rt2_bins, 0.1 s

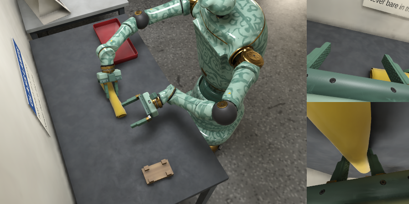R 702 3 25, 14 59 -79, -98 -4 -20, 37. L 677 193 103, 98 -1 -22, -1 -100 0, 110. Base. Camera 833 832 1149, -22 -52 -82, -92 39 0

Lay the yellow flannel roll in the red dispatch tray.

0 125 124 144 129 130 128 184 128 128 128 128 128 128 0 128 128 128
